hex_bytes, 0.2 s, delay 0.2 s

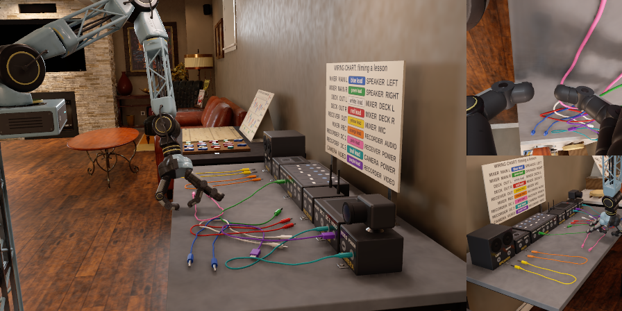R -174 443 1339, 21 90 -39, 97 -12 23, 25, tips 0 -25 158, 30 122 159, 0 23 160, -30 122 159. Camera 469, -1 20 98, 100 3 0

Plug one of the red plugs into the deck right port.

7B2817758800800800D5D800800800800800800800800800800800800
